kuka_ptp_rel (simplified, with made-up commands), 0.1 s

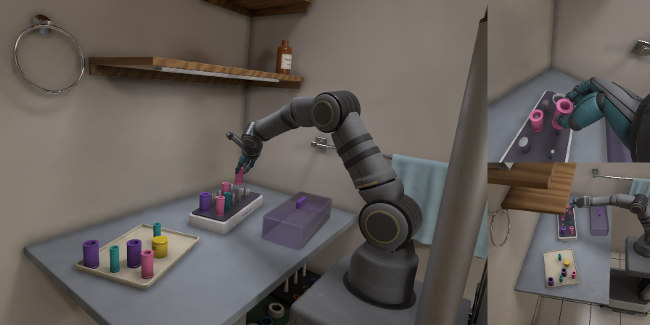R joints 3 30 -13 86 -42 32 114, 619 -195 170, 53 4 -85, 9 -100 0, 22, tips 13 20 104, 18 55 105, 3 54 105. Torso joints 533. Base. Camera -79 692 466, 60 -77 -23, -78 -62 6

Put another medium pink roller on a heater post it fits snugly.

GRIP(8.0)
